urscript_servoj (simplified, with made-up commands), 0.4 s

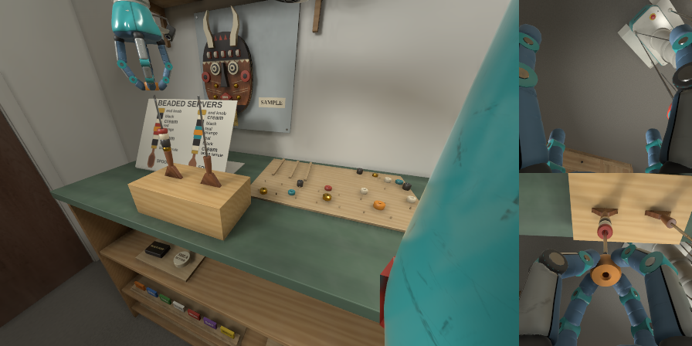R joints 95 41 -72 55 -83 100 56, 591 -231 1113, -1 -1 -100, -93 38 0, 20, tips 0 -16 123, 16 0 124, 0 17 123, -17 0 124. L joints 112 49 -67 78 -65 111 -30, 455 161 1274, 0 0 -100, 0 -100 0, 126, tips 0 73 123, 73 0 123, 0 -73 123, -73 0 123. Torso joints 478. Base. Head -49 26. Camera 137 -69 1102, 59 -68 -44, -75 -66 0
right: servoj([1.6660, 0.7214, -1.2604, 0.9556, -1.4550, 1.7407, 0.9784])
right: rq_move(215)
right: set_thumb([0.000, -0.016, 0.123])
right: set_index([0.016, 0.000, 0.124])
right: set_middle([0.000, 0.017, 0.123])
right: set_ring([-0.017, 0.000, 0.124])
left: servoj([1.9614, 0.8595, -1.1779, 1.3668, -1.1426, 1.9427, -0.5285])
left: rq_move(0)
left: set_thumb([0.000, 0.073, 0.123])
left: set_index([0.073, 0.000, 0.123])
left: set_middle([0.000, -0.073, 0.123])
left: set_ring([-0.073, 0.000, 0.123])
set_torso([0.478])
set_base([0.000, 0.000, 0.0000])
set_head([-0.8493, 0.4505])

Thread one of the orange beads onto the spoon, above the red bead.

right: servoj([1.6211, 0.7255, -1.2687, 0.9945, -1.4687, 1.6948, 0.9959])
right: rq_move(246)
right: set_thumb([0.000, -0.005, 0.117])
right: set_index([-0.003, 0.002, 0.114])
right: set_middle([0.000, -0.001, 0.113])
right: set_ring([0.001, 0.002, 0.115])
set_base([0.000, 0.000, -0.0001])
